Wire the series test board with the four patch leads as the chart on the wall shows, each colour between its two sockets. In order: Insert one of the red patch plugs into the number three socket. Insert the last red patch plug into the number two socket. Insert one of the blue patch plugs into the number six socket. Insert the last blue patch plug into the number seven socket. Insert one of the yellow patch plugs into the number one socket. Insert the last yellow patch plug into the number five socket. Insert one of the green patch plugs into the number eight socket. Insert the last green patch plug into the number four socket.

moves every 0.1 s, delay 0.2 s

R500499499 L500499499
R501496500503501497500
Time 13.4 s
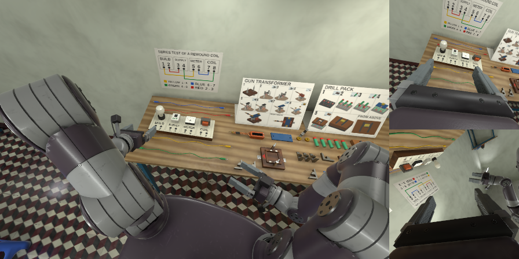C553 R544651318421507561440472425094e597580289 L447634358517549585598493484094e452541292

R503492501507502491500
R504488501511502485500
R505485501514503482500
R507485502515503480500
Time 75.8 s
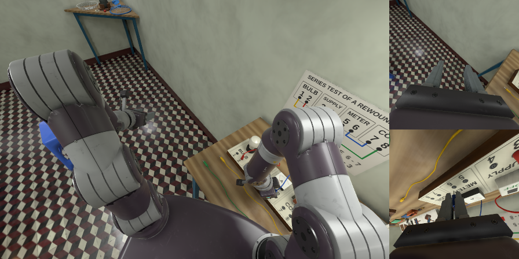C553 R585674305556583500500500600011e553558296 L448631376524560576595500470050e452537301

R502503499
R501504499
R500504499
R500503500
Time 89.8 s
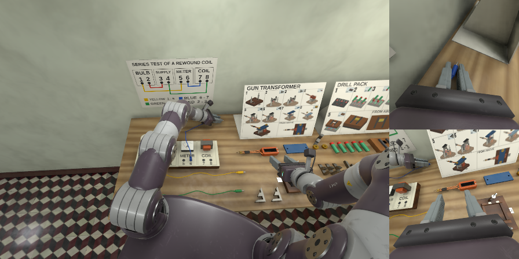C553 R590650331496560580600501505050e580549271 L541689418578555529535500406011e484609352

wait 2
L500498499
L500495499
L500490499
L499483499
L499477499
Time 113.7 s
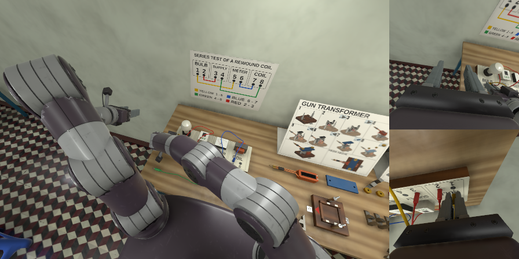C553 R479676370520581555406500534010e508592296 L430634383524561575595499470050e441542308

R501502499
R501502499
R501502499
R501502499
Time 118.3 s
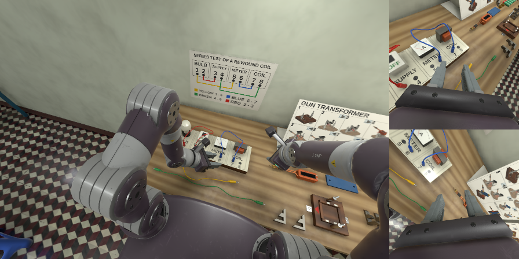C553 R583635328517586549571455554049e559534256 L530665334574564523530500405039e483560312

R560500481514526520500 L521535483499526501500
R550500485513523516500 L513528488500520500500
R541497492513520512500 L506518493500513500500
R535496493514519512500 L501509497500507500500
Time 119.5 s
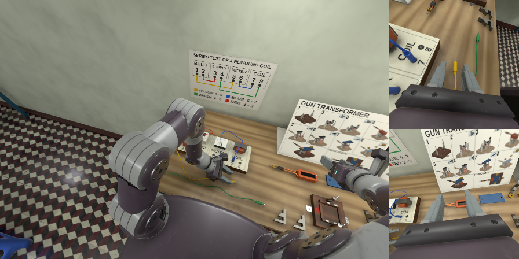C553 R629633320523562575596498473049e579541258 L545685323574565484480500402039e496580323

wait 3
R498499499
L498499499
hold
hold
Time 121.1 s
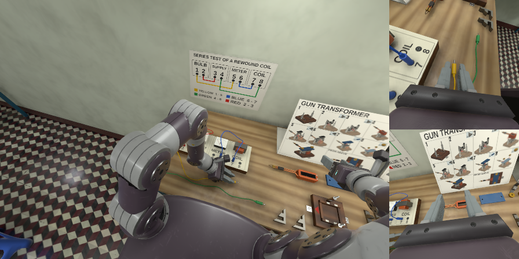C553 R629633320524561576596500470049e580541258 L547686322574565484480500402021e498580323

L500504499
L499505500
L499505500
L499504499
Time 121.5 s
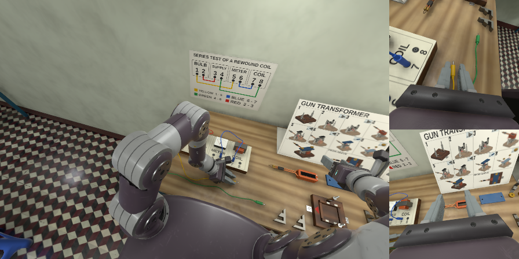C553 R629633320524561576596500470049e580541258 L548687321574565484480500402021e499582322

L499504499
L499505500
L499505500
L499499499
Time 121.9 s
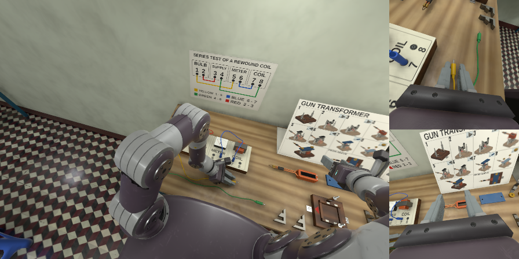C553 R629633320524561576596500470049e580541258 L548690321574565484480500402021e499584323

hold
hold
hold
hold
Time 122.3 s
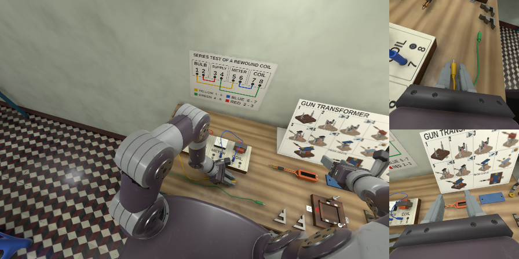C553 R629633320524561576596500470049e580541259 L548690322575565484480500402021e499585323

hold
hold
L499499500501501500479
hold
L499499500500500500500
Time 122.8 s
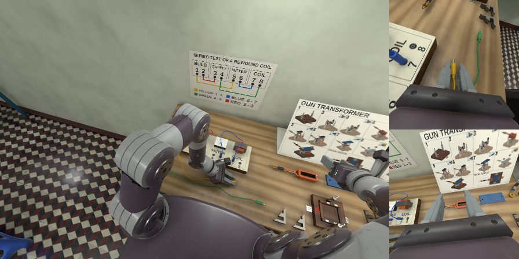C553 R629633320524561576596500470049e580541258 L548690321574565484480500402021e499584323

hold
hold
hold
hold
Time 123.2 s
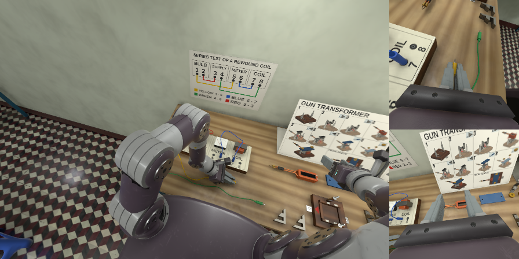C553 R629633320524561576596500470049e580541258 L548690322574565484479500402010e499584323

L499496499
L499491499
L499483499
L500477499
L500478499
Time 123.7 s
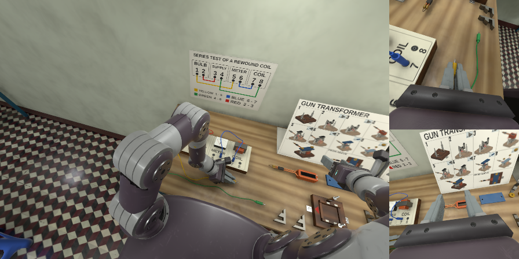C553 R629633320524561576596500470049e580541258 L548687321574565484479500402010e499583322

L500483500
L500490500
hold
hold
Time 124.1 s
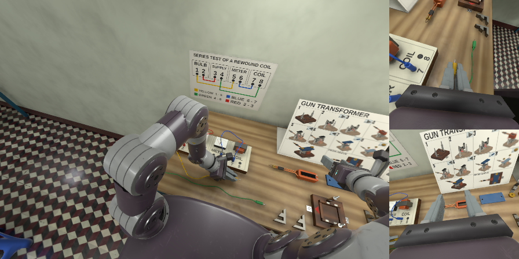C553 R629633320524561576596500470049e580541258 L548679322574565484479500402010e497574320

hold
hold
L498490505507502499500
L498480511514504498500
L498473515519505498500
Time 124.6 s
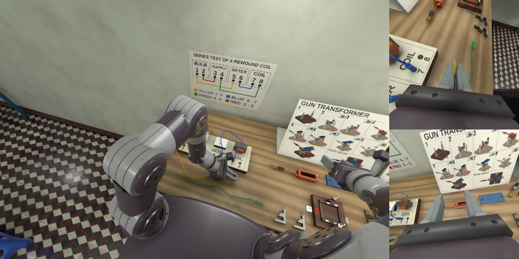C553 R629633320524561576596500470049e580541258 L548678322574565485479501402010e497574319

L499469518523506499500
L498467519525507501500
L498468519524507502500
L499468520524507503500
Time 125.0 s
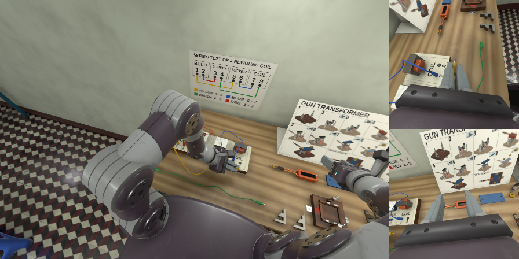C553 R629633320524561576596500470049e580541258 L548666329575567500471532410010e492564312

Re499500500 L498468521524508504500e489477482
Re498500500 L497468521523508506500e492476486
L497469522523507508500
L498470522523507509500
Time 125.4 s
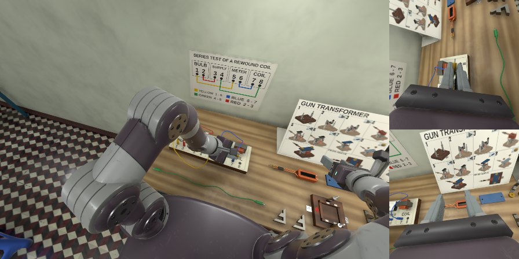C553 R629633320524561576596500470049e580542258 L547652338572568516459560432010e486554302

L498470522522508510500
L497471523521508512500
L496472524521508513500
L496473525520508514500
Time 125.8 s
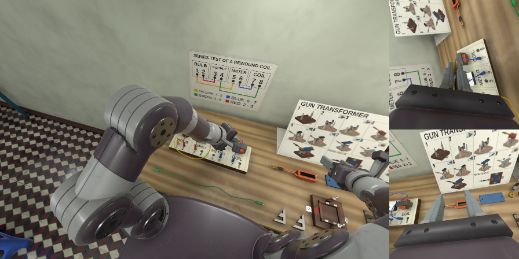C553 R629634320524561576596500470049e580542258 L546641347565569530444571457010e481547295

L496474525518509515500
L497477526517509516500
L497480527516508516500
L497485522512506513500
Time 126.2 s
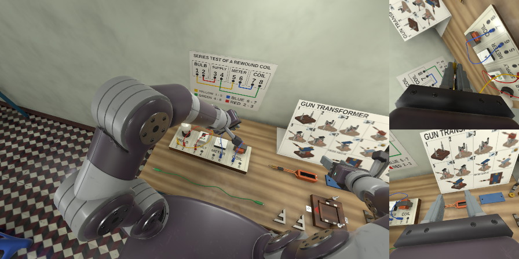C553 R629634320524561576596500470049e580542258 L544629358555572543426565486010e480542292

L497491516508504510500
L497494514506504508500
L498495514506504507500
L498495516506504508500
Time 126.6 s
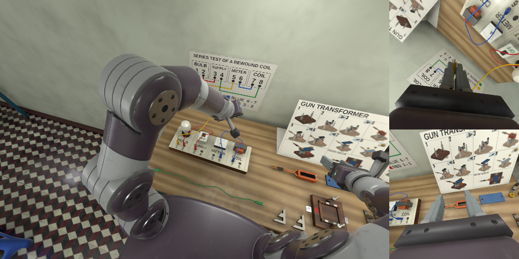C553 R629634320524561576596500470049e579542258 L543622368544573552412548507010e484536296

Re501499500 L497498525508506513500e508506512
L496502537509509518500e511516516
L497510548509512523500e517523527
L500518554508513525500e524526538
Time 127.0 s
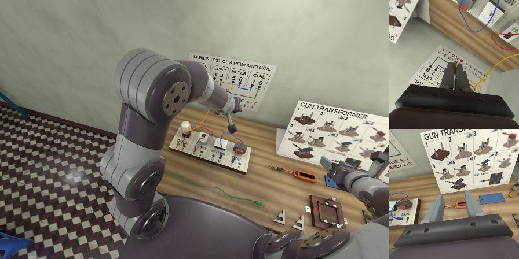C553 R629634320524561576596500470049e580542259 L542623377537574557407534516010e487535301

L503530546506508516500e523530537
L504537533504504509500e521530532
L498532506503502504500e512517516
Re500500500 L491523481502501501500e504501499
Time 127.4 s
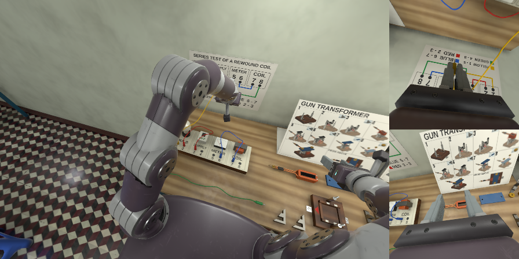C553 R629633320524561576595500470049e579542258 L543633397523578559405504532010e495546315

L486516464501501501500e499494488
L482511452e494488479
L479506446
Re504497502 L478503445
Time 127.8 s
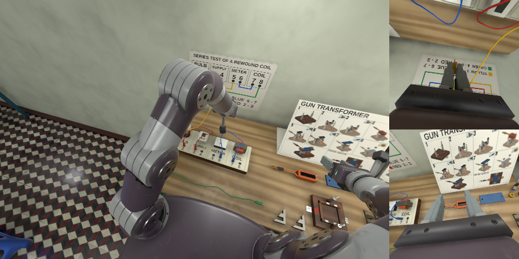C553 R629633320524561576596500470049e579542258 L539643388522577561406500534010e498549316

L478504445
L478507445
L479515449
L483530461
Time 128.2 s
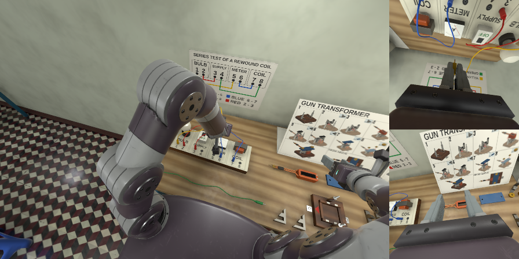C553 R629632320524561576596500470049e580541258 L532643367522576561406500534010e493542303

L489543476
L497552493
L501550504
L502538508
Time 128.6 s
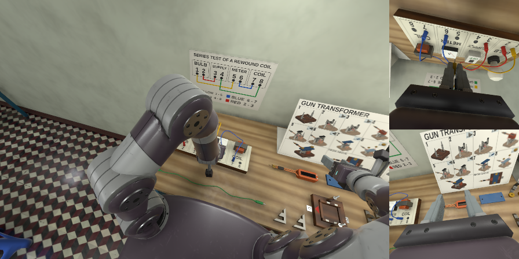C553 R629632320524561576596500470049e580541259 L526659350521577560406500533010e496546300

L501523506
L500509503
hold
hold
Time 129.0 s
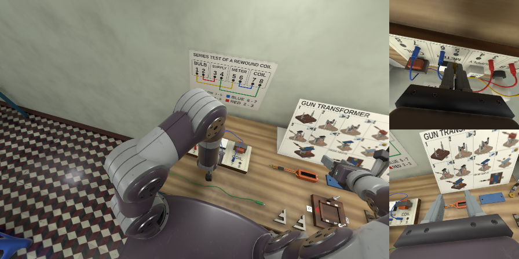C553 R629633320524561576596500470049e580541258 L526674352522577560406500534010e505561309

hold
L499500500
L499501500
L498503501
L498504502
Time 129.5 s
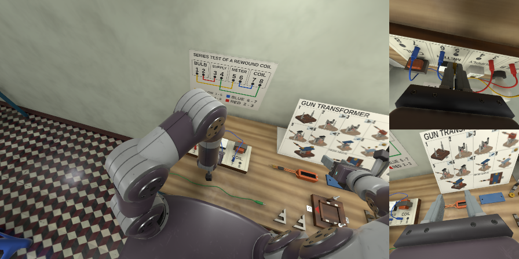C553 R629633320524561576596500470049e580541258 L527674353522577560406500534010e505561309

L499504501
L499503500
L499502499
L499502499
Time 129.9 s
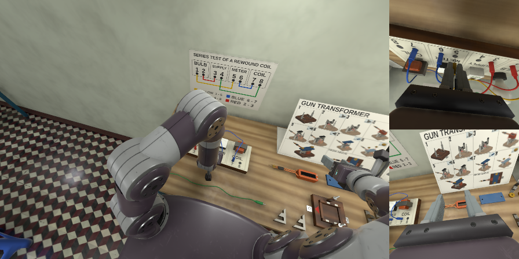C553 R629633320524561576596500470049e580541258 L526676353522577560406500534010e506563310

L499502499
L499502500
L499503500
L499504500
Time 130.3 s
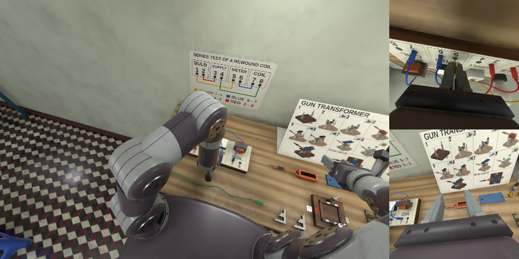C553 R629633320524561576596500470049e580541258 L526677353522577560406500534010e506564311

L499506500
L499507501
L499507501
L499507501
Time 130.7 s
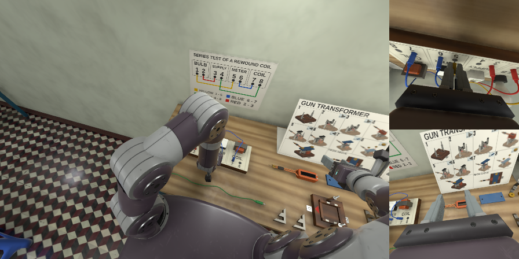C553 R629632320524561576596500470049e580541259 L527678353522577560406500534010e507566312

L499508501
L499508501
L499506501
hold
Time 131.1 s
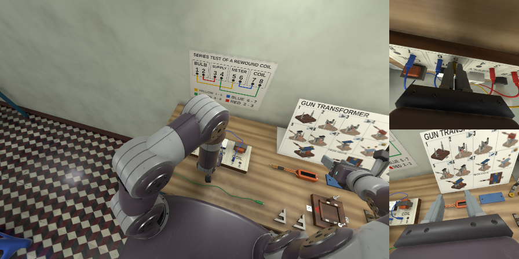C553 R629632320524561576596500470049e580541259 L527680354522576561406500534010e508568313

hold
L499503501499500500514
L499498499498500500511
L496486492
L493474481499499500507
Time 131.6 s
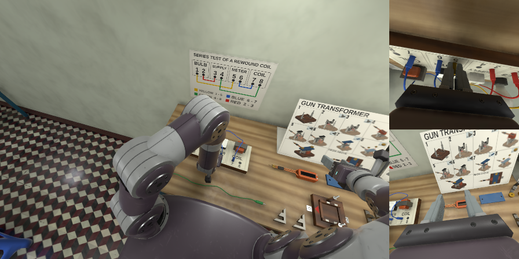C553 R629632320524561576596500470049e580541259 L526680353522576561406500534022e508568313

L498470473495497496500
L505472470490495492506
L515485474484493491500
L524499479480490491500
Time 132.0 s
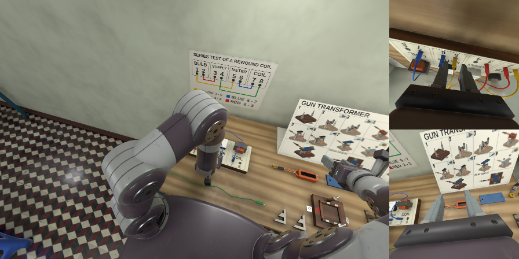C553 R629632320524561576596500470049e580541258 L525671346523578558405504532030e504558305

L529506478479488492500
L531507475479487493500
L532506472479485495500
L533506470480484496505
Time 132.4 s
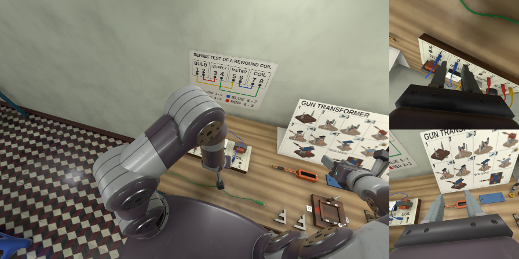C553 R629632320524561576596500470049e580541258 L535669335527588540404523514036e502553300

L535506468482482496500
L536506468484481495497
L535508470485481494500
L531508473486480492500
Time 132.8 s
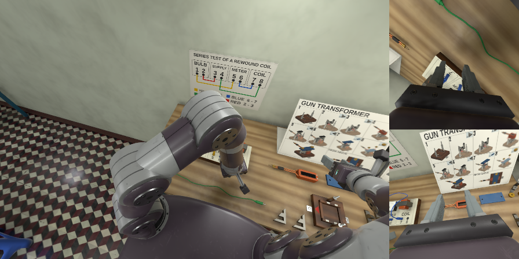C553 R629632320524561576595500470049e580541259 L550673323526595520406529482041e511554299

L526508476487480489500
L522507480487482487500
L518507482485484485500
L515508484484486485500
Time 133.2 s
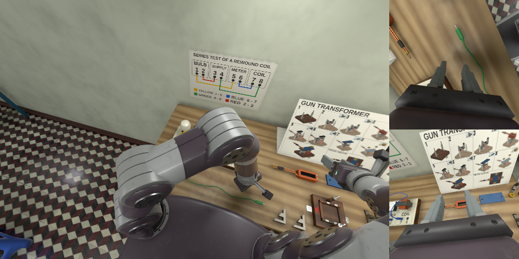C553 R629633320524561576596500470049e579541259 L563677311532594509421532448038e514562294

L512508486483487485500
L510507488481489485500e486525501
L508506489480490486500e499517509
Re500501500 L507506491479491487500e503517512
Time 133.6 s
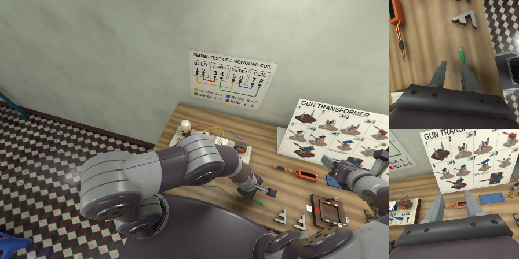C553 R629632320524561576596500470049e580541259 L570681305548587498439532427038e502577290

L505505491478493489500e509516517
L503504492478495490500e513515520
L502504494482496493500e512514518
L501502496487497496500e509511514
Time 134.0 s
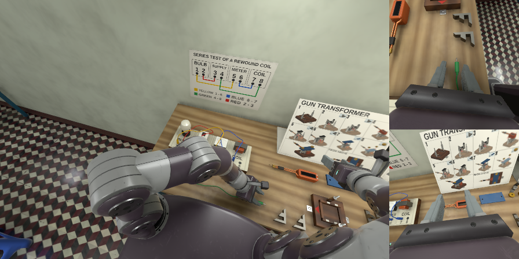C553 R629632320524561576596500470049e580541259 L574684300567571479457514411038e504583295

L499500497493499497500e505506508
hold
hold
L499499500500500500500
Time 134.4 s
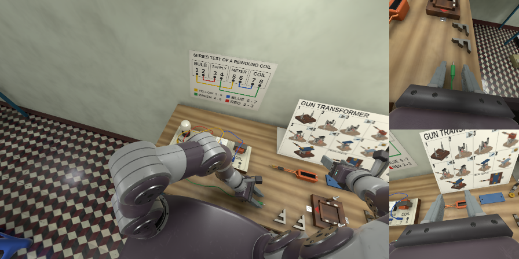C553 R629633320524561576596500470049e580541259 L575686298573561468461499408038e508588301

hold
L500500500500500500482
L501500499501501500500
L502501499
L501503499
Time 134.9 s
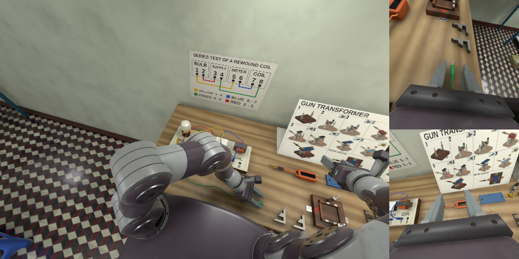C553 R629633320524561576596500470049e580541259 L575686298573561468461499408030e508589301

L499504499
L499504500501500499500
L499505500
L499505500500500500500
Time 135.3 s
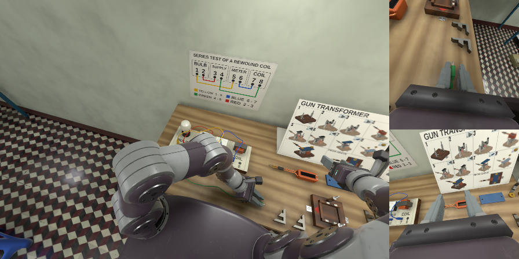C553 R629633320524561576596500470049e580541259 L575688298572561468460499408020e509590301

L499505500
L499504500
L499499500
hold
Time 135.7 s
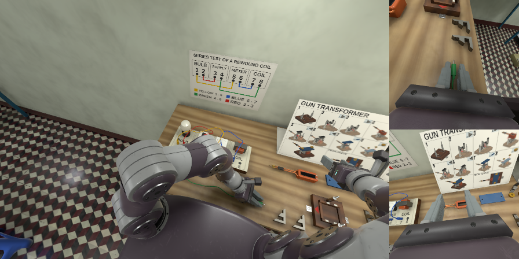C553 R629633320524561576596500470049e580541259 L576690298573561468460500408020e509592302

hold
hold
L499499499
hold
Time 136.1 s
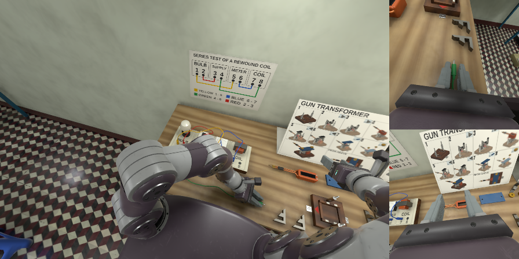C553 R629633320524561576596500470049e580541259 L575690298573561468460500408020e509592302

hold
hold
L499499500500500500480
hold
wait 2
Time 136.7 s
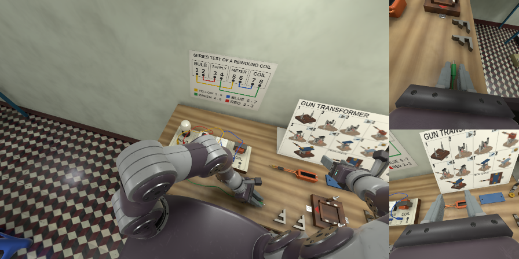C553 R629633320524561576596500470049e580541259 L576690298573561468460500408020e509592302

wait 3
L499495499
L499490499
L499483500
L499478500
L499479499
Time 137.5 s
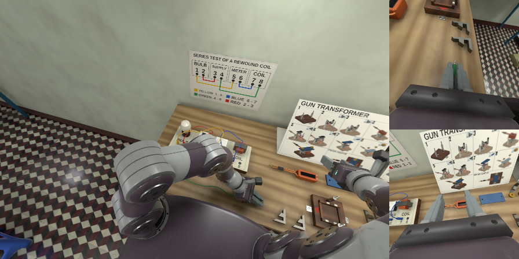C553 R629633320524561576596500470049e580541259 L576688298573561468460500408011e509590301

L499483499
L499490500
hold
hold
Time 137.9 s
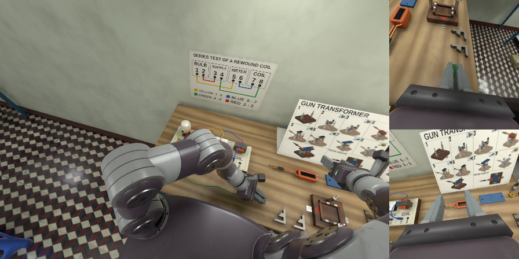C553 R629633320524561576596500470049e580541259 L576680298573561469460500408011e507583300

L498486504507501500500
L495473509514502501500
L492471513519504503500
L492475516523505504500
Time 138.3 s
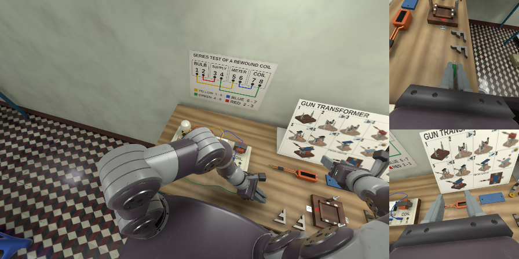C553 R629633320524561576596500470049e580541259 L575676298573562471460504409011e505580299

L491481519524506506500
L490486520523507508500
L490491521522508509500
L489494522521509510500
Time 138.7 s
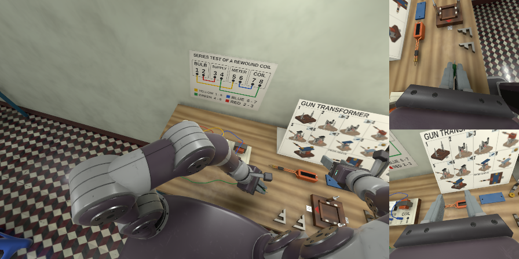C553 R629633320524561576596500470049e580541259 L572666306567573488453529417011e498567293

L488497522520511511500
L488499523520512511500
L488501523519513511500
L488502523518514512500
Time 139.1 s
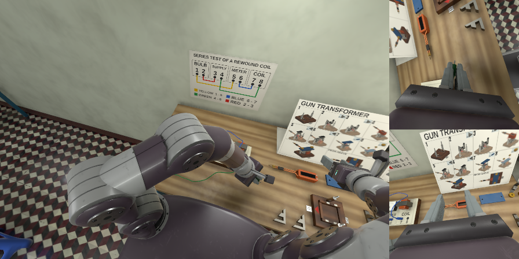C553 R629633320524561576596500470049e580541259 L567663315555584504436545437011e498560292

L489504522517514511500
L490505521517515511500
L492506519517516510500
L493507518517516510500
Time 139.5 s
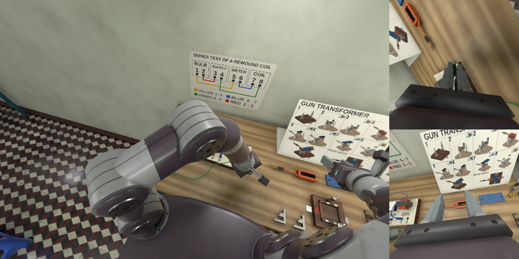C553 R629633320524561576595500470049e580541259 L563664324544589516420546461011e503556295

L494508516518515510500
L495509515518515510500
L496509514518514510500
L496510513518513511500
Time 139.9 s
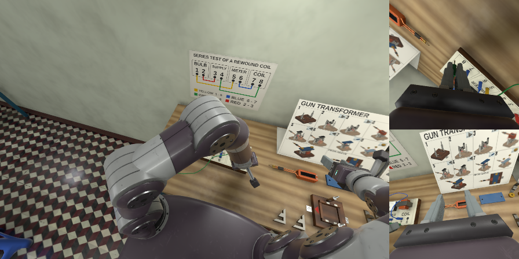C553 R629633320524561576596500470049e580541259 L560667332535589529408538493011e509557298

L497510511518513513500
L497510510517512514500
L497508508513509511500
L498505505509505508500
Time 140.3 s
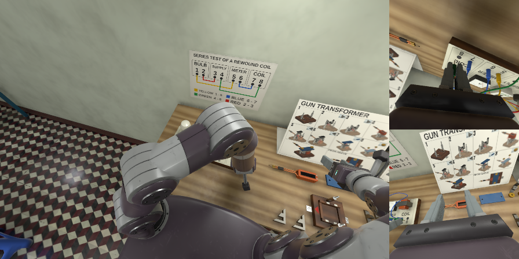C553 R629633320524561576595500470049e580541259 L559672339526584548404517524011e517561298

hold
L498500500501501501500
hold
hold
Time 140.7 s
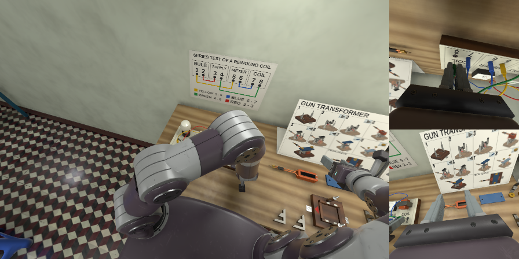C553 R629633320524561576596500470049e580541259 L558675341520580557406500533011e522565298

hold
L500500499
L500503499499500500500
L500504500
